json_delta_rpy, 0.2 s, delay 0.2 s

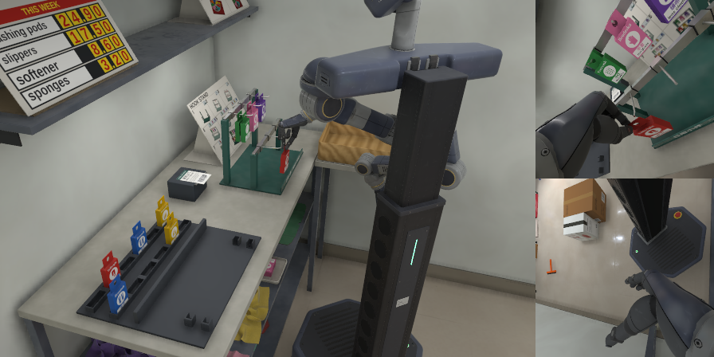R 147 -229 -22, -10 -90 -43, -49 42 -76, 96, tips 15 -12 123, 21 106 124, 4 106 125, -13 107 122, -28 104 102. L 418 161 183, -14 26 -96, -57 -81 -14, 0, tips 15 -40 125, 17 -52 126, 6 -45 63, -10 -43 56, -22 -42 51. Base. Camera -965 815 944, 79 -33 -51, -38 -92 1

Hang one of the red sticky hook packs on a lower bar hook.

{"left": {"position": {"x": 6.3, "y": 8.5, "z": -2.5}, "rotation": {"roll": -1.3, "pitch": 0.1, "yaw": 0.9}}}
